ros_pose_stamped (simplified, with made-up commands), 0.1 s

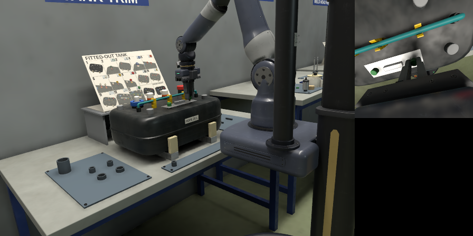R 462 5 216, 0 0 -100, 1 -100 0, 17. Base. Camera -418 839 447, 73 -63 -26, -66 -74 -7
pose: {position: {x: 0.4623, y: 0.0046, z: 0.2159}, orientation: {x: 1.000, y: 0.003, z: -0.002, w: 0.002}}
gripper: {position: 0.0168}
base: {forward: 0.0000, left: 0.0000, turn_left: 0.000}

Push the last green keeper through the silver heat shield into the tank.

pose: {position: {x: 0.4616, y: 0.0034, z: 0.2145}, orientation: {x: 1.000, y: 0.003, z: -0.003, w: 0.001}}
gripper: {position: 0.0000}
base: {forward: -0.0001, left: 0.0000, turn_left: 0.000}
